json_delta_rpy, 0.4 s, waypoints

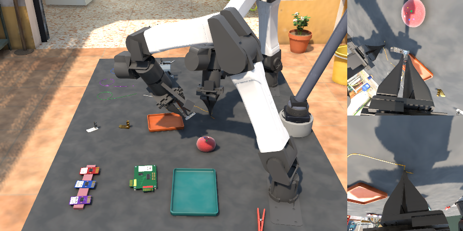R 259 -44 816, 2 32 -95, -100 8 1, 0. L 326 118 902, -33 -44 -84, 73 45 -52, 7. Camera 203 1025 1455, 14 -84 -52, -99 -15 -3

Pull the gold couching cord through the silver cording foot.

{"right": {"position": {"x": 2.8, "y": 2.8, "z": 1.9}, "rotation": {"roll": 0.2, "pitch": -0.6, "yaw": 3.9}}, "left": {"position": {"x": -2.3, "y": 3.0, "z": 0.0}, "rotation": {"roll": 0.7, "pitch": -1.9, "yaw": 1.8}, "grip": 0.03}}
